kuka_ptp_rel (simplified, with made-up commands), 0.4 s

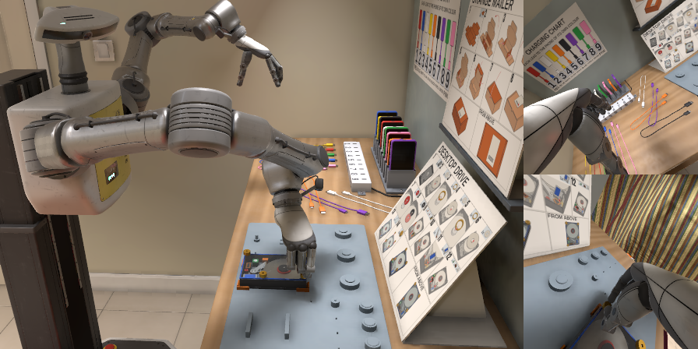R joints 99 47 -108 94 -101 89 -40, 600 -217 52, 1 -3 -100, 29 -96 3, 0, tips 18 38 123, 19 62 124, 7 47 74, -11 45 66. L joints 61 119 -36 137 100 -65 48, 451 419 335, 0 0 -100, -100 0 0, 104, tips 9 10 133, 25 -112 135, 6 -113 135, -11 -113 131. Torso joints 643. Base. Camera 605 -1132 662, -9 92 -38, 100 9 -2

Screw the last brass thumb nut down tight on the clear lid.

R: PTP_REL {A1 -4.50, A2 -5.62, A3 -0.39, A4 -23.13, A5 25.59, A6 11.60, A7 27.35}
R: GRIP(0.0)
R: SET_thumb({thumb_x 0.1, thumb_y 2.2, thumb_z -1.2})
R: SET_index({index_x -0.3, index_y -1.0, index_z 0.5})
R: SET_middle({middle_x 0.1, middle_y 0.9, middle_z -2.3})
R: SET_ring({ring_x 0.0, ring_y 1.0, ring_z -2.8})
L: PTP_REL {A1 0.06, A2 0.16, A3 0.00, A4 0.11, A5 0.09, A6 0.07, A7 0.01}
